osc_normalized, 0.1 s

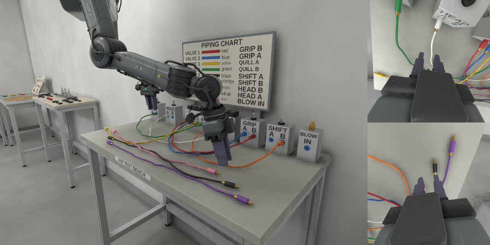R 420 -548 74, 20 -13 -97, -60 -80 -1, 26. L 235 74 117, 13 7 -99, 70 -71 5, 27. Base. Camera 215 -1103 344, 15 95 -26, 99 -16 -3

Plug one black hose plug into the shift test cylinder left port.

[-0.002, -0.043, -0.003, -0.002, -0.001, -0.028, 0.44, 0.000, 0.000, 0.000, 0.000, 0.000, 0.000, 0.44, 0.000, 0.000, 0.000]
